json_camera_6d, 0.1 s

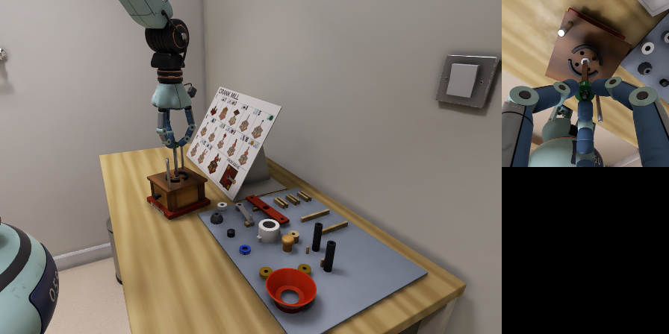R -199 -67 778, -4 92 38, 60 33 -73, 16, tips 0 -17 146, 14 8 146, -14 8 146. Base. Camera 428, 3 -92 -39
{"arm": {"position": [-0.199, -0.067, 0.778], "rotation": [0.797, -0.205, 0.568, 0.603, 0.326, -0.728], "gripper": 0.016, "thumb": [0.000, -0.017, 0.146], "index": [0.014, 0.008, 0.146], "middle": [-0.014, 0.008, 0.146]}, "base": [0.000, 0.000, 0.000]}

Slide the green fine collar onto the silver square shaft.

{"arm": {"position": [-0.199, -0.063, 0.780], "rotation": [0.797, -0.206, 0.568, 0.603, 0.326, -0.728], "gripper": 0.001, "thumb": [0.000, -0.009, 0.143], "index": [0.005, 0.002, 0.141], "middle": [-0.005, 0.001, 0.141]}, "base": [0.000, 0.000, 0.000]}
